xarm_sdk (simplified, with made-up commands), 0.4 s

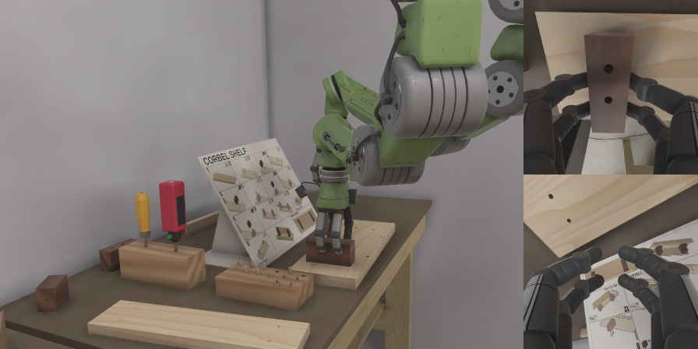R 574 -287 161, 13 -2 -99, 18 98 1, 16, tips 18 -16 147, 18 16 147, -18 16 147, -18 -16 147. L 437 -106 61, 0 1 -100, 29 -96 -1, 30, tips 19 21 142, 18 -25 143, -18 -25 142, -18 21 142. Base. Camera -171 782 420, 67 -72 -17, -74 -68 -4
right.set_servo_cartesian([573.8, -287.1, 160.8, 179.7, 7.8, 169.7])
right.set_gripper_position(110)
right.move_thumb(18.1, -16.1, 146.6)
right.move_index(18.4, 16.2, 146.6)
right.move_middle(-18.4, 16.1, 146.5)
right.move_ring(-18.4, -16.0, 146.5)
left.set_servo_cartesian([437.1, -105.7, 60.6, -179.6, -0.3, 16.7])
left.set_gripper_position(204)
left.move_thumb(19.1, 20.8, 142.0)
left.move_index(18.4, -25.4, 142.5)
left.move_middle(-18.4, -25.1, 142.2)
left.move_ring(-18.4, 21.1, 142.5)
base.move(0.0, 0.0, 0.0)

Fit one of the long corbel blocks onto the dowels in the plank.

right.set_servo_cartesian([573.0, -286.3, 162.0, 179.8, 7.9, 169.6])
right.move_thumb(18.1, -16.2, 146.5)
right.move_index(18.4, 16.1, 146.6)
right.move_middle(-18.4, 16.1, 146.4)
right.move_ring(-18.4, -16.1, 146.4)
left.set_servo_cartesian([436.7, -105.3, 65.3, -179.7, -0.5, 16.7])
left.set_gripper_position(103)
left.move_thumb(18.2, -26.1, 108.1)
left.move_index(18.4, 38.4, 84.7)
left.move_middle(-18.4, 39.0, 84.6)
left.move_ring(-18.4, -39.5, 85.2)
